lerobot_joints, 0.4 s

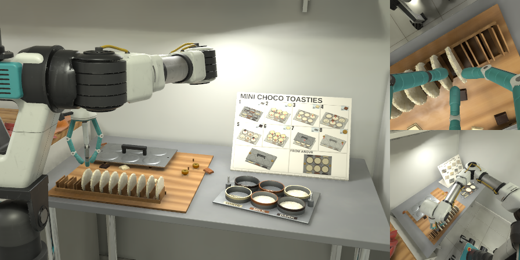R joints 89 30 -98 125 82 -84 72, 449 -11 872, 0 0 -100, 92 39 0, 22, tips 0 -18 200, 15 9 199, -15 8 200. Torso joints 344. Base. Camera -795 -474 1421, 94 9 -32, 10 -100 1
{"j1.pos": 89.2, "j2.pos": 30.4, "j3.pos": -98.1, "j4.pos": 125.0, "j5.pos": 82.0, "j6.pos": -83.8, "j7.pos": 72.0, "grip.pos": 12, "thumb_x.pos": 0.0, "thumb_y.pos": -17.7, "thumb_z.pos": 199.5, "index_x.pos": 14.8, "index_y.pos": 8.7, "index_z.pos": 199.4, "middle_x.pos": -14.7, "middle_y.pos": 8.5, "middle_z.pos": 199.5, "t1.pos": 343.9, "forward.pos": 0.0, "left.pos": 0.0, "turn_left.pos": 0.0}

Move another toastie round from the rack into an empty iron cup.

{"j1.pos": 87.5, "j2.pos": 30.4, "j3.pos": -99.3, "j4.pos": 124.6, "j5.pos": 79.4, "j6.pos": -82.7, "j7.pos": 72.0, "grip.pos": 12, "thumb_x.pos": 0.0, "thumb_y.pos": -17.7, "thumb_z.pos": 199.5, "index_x.pos": 14.7, "index_y.pos": 8.7, "index_z.pos": 199.5, "middle_x.pos": -14.7, "middle_y.pos": 8.4, "middle_z.pos": 199.6, "t1.pos": 343.9, "forward.pos": 0.0, "left.pos": 0.0, "turn_left.pos": 0.0}
